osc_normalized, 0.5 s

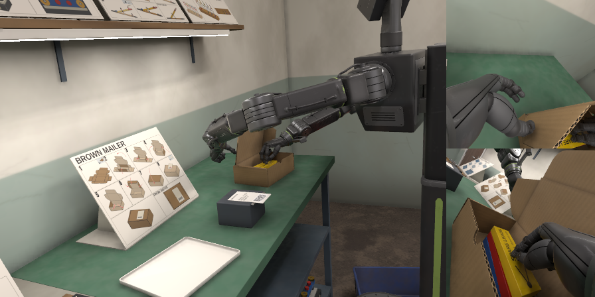R 531 -8 57, 22 42 -88, 60 65 46, 0, tips 12 45 100, 19 43 106, 6 48 104, -8 34 53, -18 33 48. L 602 157 130, -20 -82 -53, -95 2 32, 42, tips 12 -14 104, 20 -69 105, 5 -69 105, -8 -34 55, -18 -33 50. Base. Camera -259 1371 517, 57 -79 -24, -82 -57 -9

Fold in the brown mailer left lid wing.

[0.000, 0.000, 0.000, 0.000, 0.000, 0.000, 1.00, -0.006, -0.002, 0.006, 0.000, 0.000, 0.000, 0.000, 0.000, 0.000, 0.001, 0.000, -0.018, -0.003, 0.002, -0.016, -0.080, -0.258, 0.007, 0.000, 0.000, 0.000, -0.11, 0.011, 0.002, 0.001, 0.000, 0.012, 0.000, 0.000, 0.012, 0.000, 0.000, 0.000, 0.000, 0.000, 0.000, 0.000, 0.000, 0.000, 0.000]
